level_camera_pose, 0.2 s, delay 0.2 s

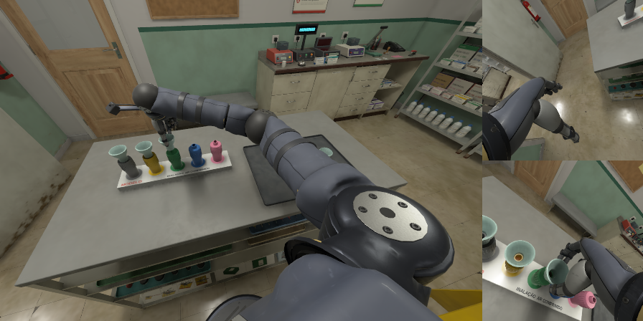R -286 392 529, 0 100 0, -26 0 97, 52, tips 15 3 124, 24 71 125, 6 70 126, -10 41 59, -22 41 54. L -578 284 -183, 0 100 0, 65 0 -76, 96, tips 15 12 123, 21 -106 124, 4 -106 125, -13 -107 122, -28 -104 102. Base. Head -41 45. Camera 579, 0 70 71, 100 0 0
R429598382500600500474500597052t500500500i500500500m500500500r500500500l500500500 L355571204500600500565500424096t500500500i500500500m500500500r500500500l500500500 B500500500 E500500

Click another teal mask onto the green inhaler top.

R429600383500600500474500597037t500505500i499496499m500497499r500501500l500499501 L356571204
